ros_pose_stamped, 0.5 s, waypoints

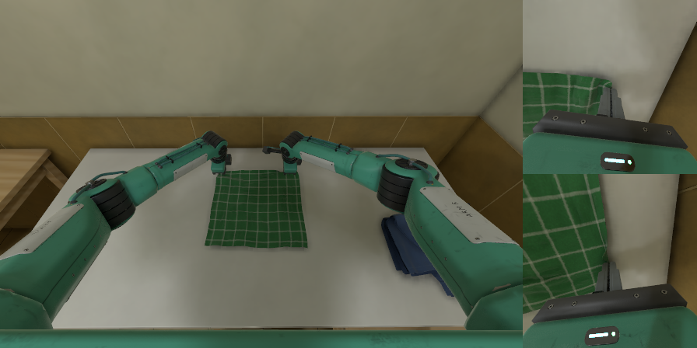R 784 -107 827, 30 0 -95, 95 0 30, 2. L 784 161 828, 30 -1 -95, 95 -3 30, 1. Base. Head 0 49. Camera 136 0 1545, 66 0 -75, 0 -100 0
right_pose: {position: {x: 0.7840, y: -0.1070, z: 0.8270}, orientation: {x: 0.699, y: 0.699, z: 0.108, w: 0.107}}
right_gripper: {position: 0.0017}
left_pose: {position: {x: 0.7843, y: 0.1611, z: 0.8283}, orientation: {x: 0.708, y: 0.689, z: 0.107, w: 0.109}}
left_gripper: {position: 0.0012}
base: {forward: 0.0000, left: 0.0000, turn_left: 0.000}
head: {pan: 0.001, tilt: 0.849}

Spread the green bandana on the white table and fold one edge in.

right_pose: {position: {x: 0.7698, y: -0.1069, z: 0.8526}, orientation: {x: 0.698, y: 0.699, z: 0.108, w: 0.107}}
right_gripper: {position: 0.0027}
left_pose: {position: {x: 0.7718, y: 0.1605, z: 0.8539}, orientation: {x: 0.711, y: 0.687, z: 0.105, w: 0.107}}
left_gripper: {position: 0.0029}
base: {forward: 0.0004, left: -0.0003, turn_left: 0.000}
